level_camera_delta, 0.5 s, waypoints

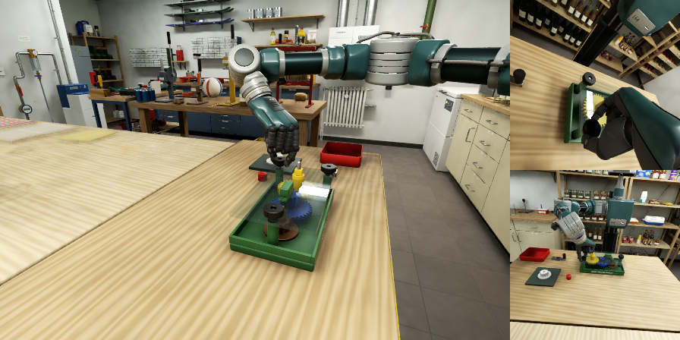R 56 201 562, -1 100 -1, 68 0 -74, 13, tips 18 27 124, 16 66 125, 7 45 63, -10 43 56, -22 42 51. Base. Camera 290, 0 37 93, 100 1 0

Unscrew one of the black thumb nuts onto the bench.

R500500498501437499502t500498500i500502500m500499501r500500501l501499501 B500500501
